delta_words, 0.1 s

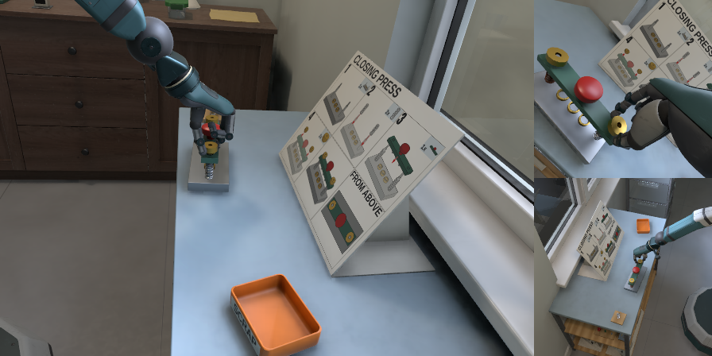R -69 405 781, 0 100 0, 96 0 29, 9, tips 3 27 124, 27 59 126, 7 44 71. Camera 502, 5 51 86, 99 -10 0

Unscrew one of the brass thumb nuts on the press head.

R down 1 tipaway 0 close 9t496503500i503497500m500500500
